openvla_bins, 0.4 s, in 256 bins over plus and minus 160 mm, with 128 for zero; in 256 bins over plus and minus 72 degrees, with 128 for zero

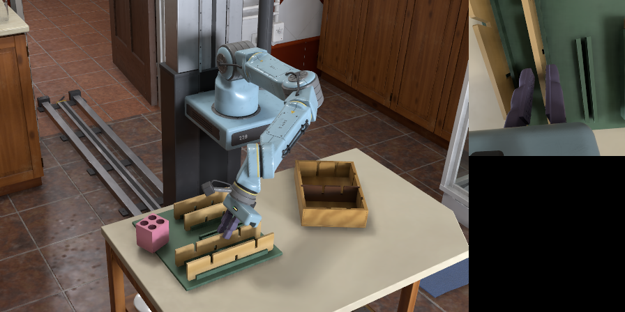R -27 179 1608, -46 86 19, -53 -44 73, 15. Base. Camera 1029, 3 -86 -50

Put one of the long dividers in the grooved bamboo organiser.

125 138 127 128 128 128 54 128 128 128
